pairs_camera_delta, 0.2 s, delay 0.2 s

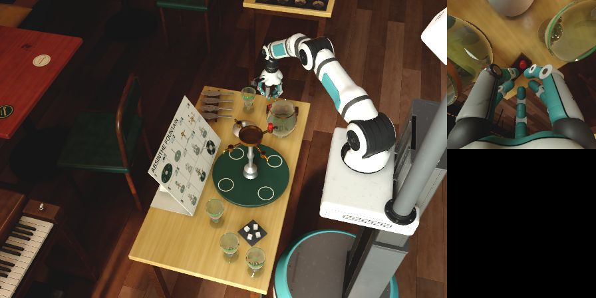R 222 -261 2095, 5 64 77, 35 -73 58, 27, tips 0 -22 147, 20 -6 146, 13 17 146, -13 17 146, -21 -7 146. Base. Camera 1609, -5 -62 -78

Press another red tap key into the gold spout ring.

position x=+5 y=+24 z=+37 rotation rx=+0.9 ry=-1.1 rz=-1.2 grip=+1 thumb thumb_x=+0 thumb_y=+0 thumb_z=-1 index index_x=+0 index_y=+0 index_z=+0 middle middle_x=+0 middle_y=+1 middle_z=+0 ring ring_x=+0 ring_y=+0 ring_z=+0 little little_x=+0 little_y=+0 little_z=+0 | base forward=+0 left=+0 turn_left=+0.0
